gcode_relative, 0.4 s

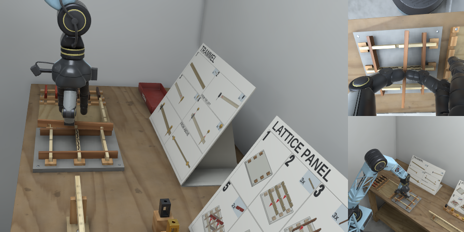R 494 -299 66, -1 -2 -100, 39 92 -2, 0, tips 0 -15 159, 30 100 174, 0 9 161, -30 97 175. Camera 115 -1386 569, 51 78 -38, 86 -50 11

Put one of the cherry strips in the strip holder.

G91 G1 X0.6 Y44.7 Z0.0 A0.2 B-0.4 C-15.2 S0.1
